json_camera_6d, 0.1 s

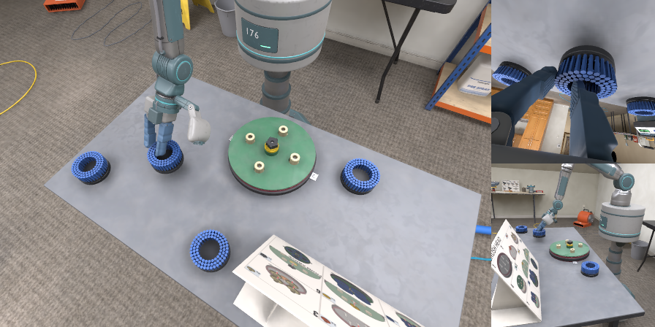R -255 -39 761, -30 83 48, 81 48 -33, 29. Base. Camera 694, -5 -51 -86
{"arm": {"position": [-0.255, -0.039, 0.761], "rotation": [0.505, -0.290, 0.813, 0.811, 0.483, -0.331], "gripper": 0.029}, "base": [0.000, 0.000, 0.000]}

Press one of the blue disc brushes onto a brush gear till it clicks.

{"arm": {"position": [-0.212, -0.046, 0.736], "rotation": [0.446, -0.323, 0.835, 0.858, 0.419, -0.296], "gripper": 0.000}, "base": [0.000, 0.000, 0.000]}
